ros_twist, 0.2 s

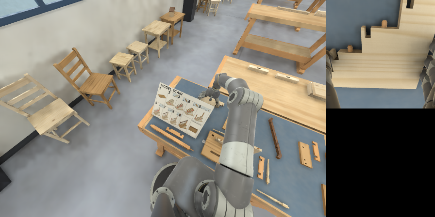R 738 257 19, 0 1 -100, -13 99 1, 152, tips 0 -96 174, 30 87 178, 0 87 178, -30 87 178. Base. Camera -6 200 869, 42 33 -84, 62 -78 0

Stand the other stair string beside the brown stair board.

twist: {linear: {x: 0.000, y: 0.002, z: 0.028}, angular: {x: 0.00, y: 0.00, z: 0.00}}
gripper: {position: 0.145}
thumb: {thumb_x: 0.000, thumb_y: 0.000, thumb_z: 0.000}
index: {index_x: 0.000, index_y: 0.000, index_z: 0.000}
middle: {middle_x: 0.000, middle_y: 0.000, middle_z: 0.000}
ring: {ring_x: 0.000, ring_y: 0.000, ring_z: 0.000}
cmd_vel: {linear: {x: 0.000, y: 0.000}, angular: {z: 0.00}}
